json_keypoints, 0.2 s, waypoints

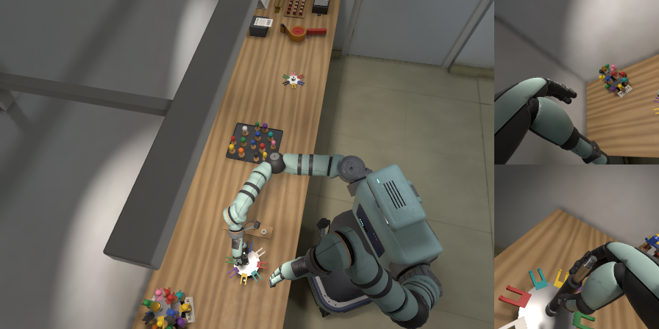R 578 -81 187, -24 22 -94, 62 78 2, 30, tips 13 17 104, 18 60 105, 3 59 105. L 487 112 641, 0 0 -100, -100 0 0, 81, tips 13 10 103, 18 -89 104, 3 -90 105. Base. Camera 595 250 1498, -10 -49 -87, -95 30 -6
{"right": {"points": [607.4, -107.2, 300.3, 562.7, -100.2, 186.3, 594.0, -61.0, 187.5], "thumb": [12.5, 16.9, 104.4], "index": [17.7, 59.9, 105.4], "middle": [3.0, 59.5, 105.2]}, "left": {"points": [486.6, 111.6, 760.8, 436.3, 111.6, 640.8, 536.9, 111.7, 640.8], "thumb": [12.7, 10.3, 103.3], "index": [17.8, -89.0, 104.3], "middle": [3.4, -89.5, 105.2]}, "base": [0.0, 0.0, 0.000]}

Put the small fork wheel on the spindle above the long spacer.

{"right": {"points": [619.7, -119.4, 308.7, 573.0, -115.1, 194.6, 608.5, -70.7, 196.0], "thumb": [12.5, 14.9, 104.4], "index": [17.7, 63.9, 105.4], "middle": [3.0, 63.7, 105.2]}, "left": {"points": [486.4, 111.4, 761.0, 436.0, 111.6, 641.0, 536.6, 111.6, 641.0]}, "base": [0.0, 0.1, 0.000]}
